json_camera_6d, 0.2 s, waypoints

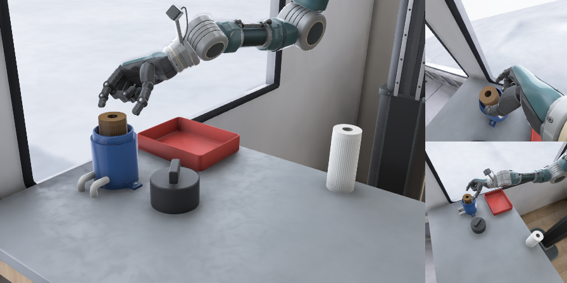R -183 -72 977, -37 85 -36, -88 -20 44, 46, tips 15 4 125, 15 87 126, 6 44 75, -10 40 66, -22 39 60. Base. Camera 1298, 2 -92 -40
{"arm": {"position": [-0.183, -0.072, 0.977], "rotation": [-0.304, -0.482, -0.822, -0.877, -0.195, 0.439], "gripper": 0.046, "thumb": [0.015, 0.004, 0.125], "index": [0.015, 0.087, 0.126], "middle": [0.006, 0.044, 0.075], "ring": [-0.010, 0.040, 0.066], "little": [-0.022, 0.039, 0.060]}, "base": [0.000, 0.000, 0.000]}

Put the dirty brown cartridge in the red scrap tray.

{"arm": {"position": [-0.186, -0.062, 0.975], "rotation": [-0.305, -0.482, -0.821, -0.876, -0.195, 0.440], "gripper": 0.041, "thumb": [0.015, 0.008, 0.125], "index": [0.015, 0.083, 0.126], "middle": [0.006, 0.044, 0.075], "ring": [-0.010, 0.040, 0.066], "little": [-0.022, 0.039, 0.059]}, "base": [0.000, 0.000, 0.000]}
